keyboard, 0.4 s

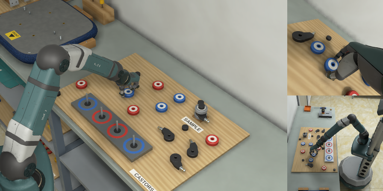R -64 1237 1434, -11 99 12, 74 0 68, 28, tips 15 16 124, 15 76 126, 6 44 74. Base. Camera 1264, 0 66 75, 100 0 0

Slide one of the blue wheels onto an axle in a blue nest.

> a27 r23 s12 q2 x17 thumb 1 18 -4 index 2 -17 -5 middle 0 0 -3
